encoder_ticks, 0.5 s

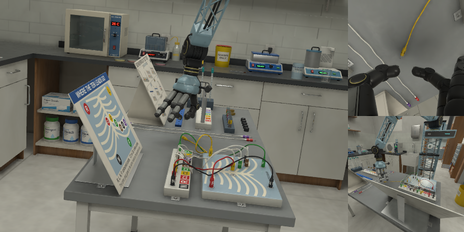R joints 31 79 -22 76 -126 -37 55, 609 -506 882, 9 8 -99, 73 68 12, 25, tips 0 -25 158, 30 119 162, 0 23 160, -30 124 157. Torso joints 833. Camera 908 1137 1298, -15 -96 -24, -99 13 9
2400,2950,1792,2915,613,1631,2670,25,0,-25,158,30,119,162,0,23,160,-30,124,157,833

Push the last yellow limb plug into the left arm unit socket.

2393,3007,1809,2928,730,1712,2814,25,0,-25,158,30,125,156,0,23,160,-30,125,157,833
